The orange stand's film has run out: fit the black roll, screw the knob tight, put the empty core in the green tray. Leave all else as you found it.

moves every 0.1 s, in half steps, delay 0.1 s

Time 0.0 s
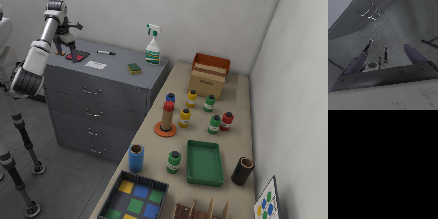C538 R393635511501600505580502440110e386622431

hold
R500496500
R500488500e500488500
R500478500e500476500
R500468500e500466498
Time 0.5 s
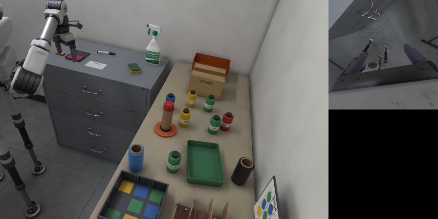C538 R393633511501600505580502440110e386621431

R500460500e500460500
R500450500e500454502
R500446500e499452504
R500452500e498456502
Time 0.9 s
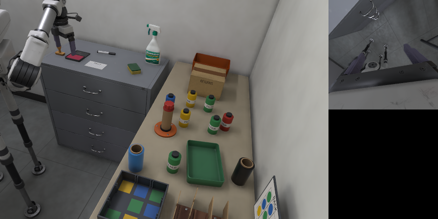C538 R393624511501600505580502440110e386613431

R500462500e500460500
R500462500e502460500
R500458500e500458500
R500456500e500458500
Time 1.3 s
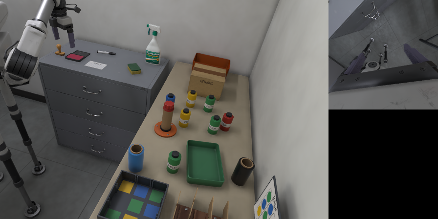C538 R393614511501600505580502440110e385603432

R500460500e500458500
R500460500e500458500
R500458500e500458500
R500456500e500458500
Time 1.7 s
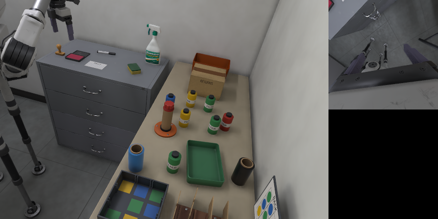C538 R393605511501600505580502440110e385594432

R500458500e500458500
R500460500e500458500
R500460500e500458500
R500458500e500458500
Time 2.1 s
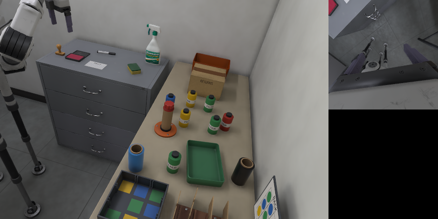C538 R393596511501600505580502440110e385585432

R500458500e500458500
R500460500e500458500
R500466500e502462498
R500474500e501468496
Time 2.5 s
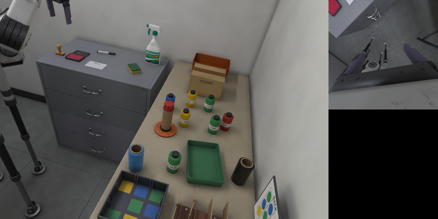C538 R393588511501600505580502440110e385576432

R500486500e502480498
hold
hold
R500498500
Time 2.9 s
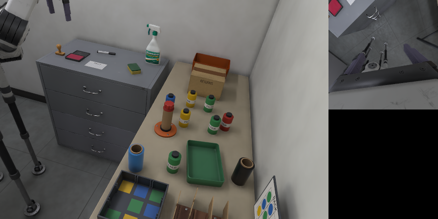C538 R393585511501600505580502440110e386572431

hold
R500498500
B501499500
B506495500
B513488500
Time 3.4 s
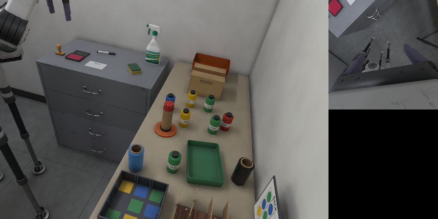C538 R393585511501600505580502440110e386572431

B520481500
B526475500
B532470500
B536465500
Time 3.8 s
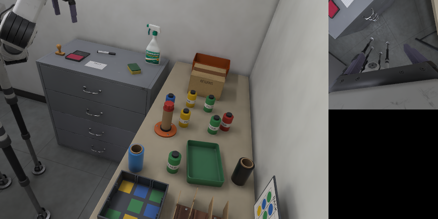C538 R402585506501600505580502440110e395572426

B540462500
B542460500
B543459500
B543458500
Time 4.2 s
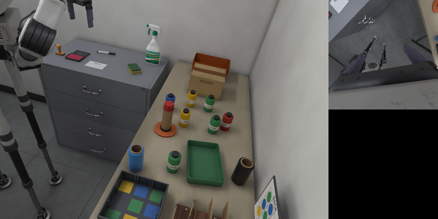C538 R423585496501600505580502440110e416572416

B542460500
B540462500
B536466500
B532470500
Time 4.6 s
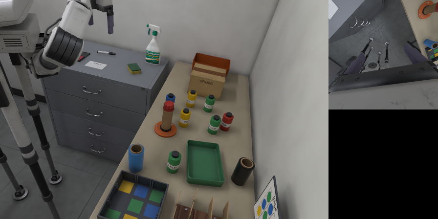C538 R445585484501600505580502440110e438572405

B526475500
B520481500
B513488500
B506495500
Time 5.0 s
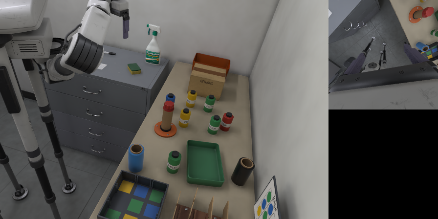C538 R460585477501600505580502440110e452572398

hold
hold
hold
hold
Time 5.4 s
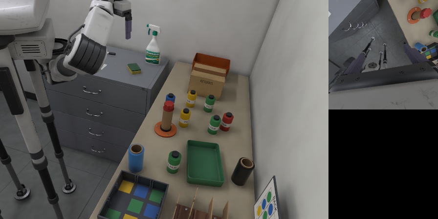C538 R461585477501600505580502440110e454572397

R509508496500510500460
R521516492500524500500
R541532483500544500500e490512482
R559544478498562500500e494520481
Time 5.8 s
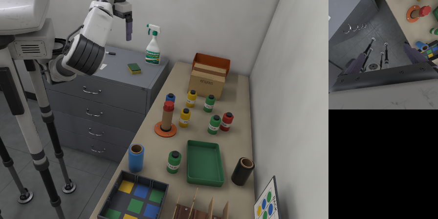C538 R463587476501600505575502434110e453572396

R572554471498578500500e496526478
R577560468498586500500e489520478
R581562467498588500500e490514482
R581562467498588500500e495516487
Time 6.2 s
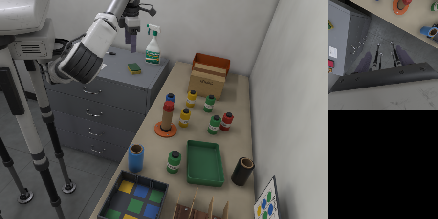C538 R478598470502600503530502405070e451577391

R581562467500588498500e502520489
R581562467500588498500e501512494
R579562469500590500500e498498498
R579562469500590500500e499492504
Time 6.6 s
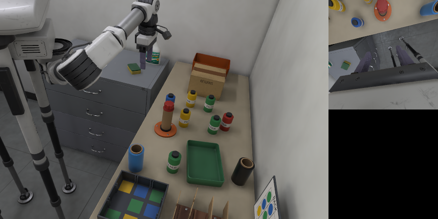C538 R495611463502600500466501406070e451580389

R581562467500588500500e517516503
R579562469500588500500e527530503
R572562473500582500500e524520505
R561556477500574498500e516508507
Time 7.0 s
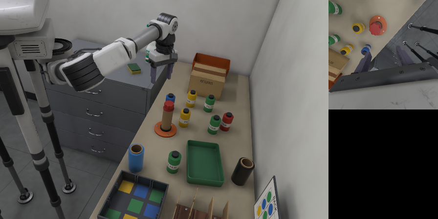C538 R511625457500600500416500446070e454582390

R542542485502554498500e511508504
R525528491502532498500e510518498
R511514496500514498500e508516498
R504504499
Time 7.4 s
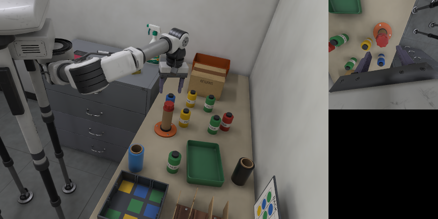C538 R521634453500600500401500484070e457585390

R500500502500500500500
R500498500
hold
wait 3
R500512498
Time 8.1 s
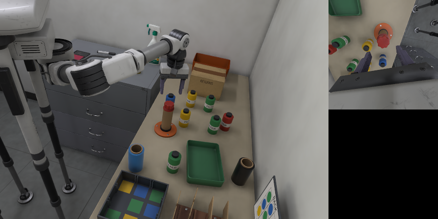C538 R521635453500600500401500486070e457586390

R499528496500502500500
R500546492
R500556490500502500488
R498554490
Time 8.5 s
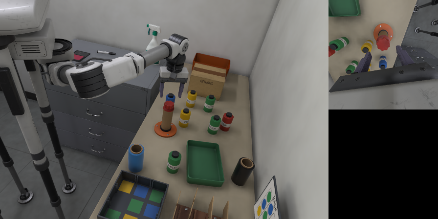C538 R521640452500600500401500487070e457588389

R499544494
R500534498
R500528500
R500516500
